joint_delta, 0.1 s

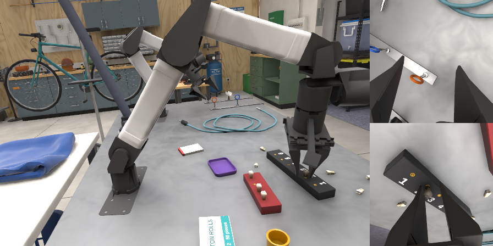R joints -5 35 76 68 76 -81, 476 -335 37, 3 24 -97, -97 23 3, 24. L joints -27 -27 144 39 64 91, 318 302 95, 53 -22 -82, -81 -42 -41, 75. Camera 257 -786 326, -7 94 -32, 100 4 -9

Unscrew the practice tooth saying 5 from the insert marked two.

R500480529436513718500
